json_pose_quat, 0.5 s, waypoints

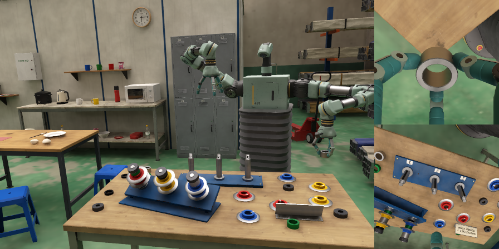R 373 -256 463, 0 0 -100, 0 100 0, 142, tips 0 -82 147, 71 41 147, -71 41 147. L 325 354 133, 0 0 -100, 0 -100 0, 39, tips 0 28 145, 24 -15 146, -22 -13 145. Base. Camera 1970 284 647, -89 -39 -21, -39 92 -5
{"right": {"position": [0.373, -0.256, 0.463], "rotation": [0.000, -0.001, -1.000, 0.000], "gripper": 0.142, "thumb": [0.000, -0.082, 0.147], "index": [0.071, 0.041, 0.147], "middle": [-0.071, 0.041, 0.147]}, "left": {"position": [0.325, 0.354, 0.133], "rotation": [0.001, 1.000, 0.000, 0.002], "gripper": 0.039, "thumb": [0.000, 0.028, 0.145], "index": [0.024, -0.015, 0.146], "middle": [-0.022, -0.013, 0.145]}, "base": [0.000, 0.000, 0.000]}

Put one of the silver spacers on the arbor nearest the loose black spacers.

{"right": {"position": [0.373, -0.256, 0.462], "rotation": [-0.001, -0.001, -1.000, 0.000]}, "left": {"position": [0.324, 0.353, 0.199], "rotation": [0.000, 1.000, 0.000, 0.000], "gripper": 0.024, "thumb": [0.000, 0.005, 0.134], "index": [-0.005, 0.006, 0.127], "middle": [0.005, 0.002, 0.129]}}
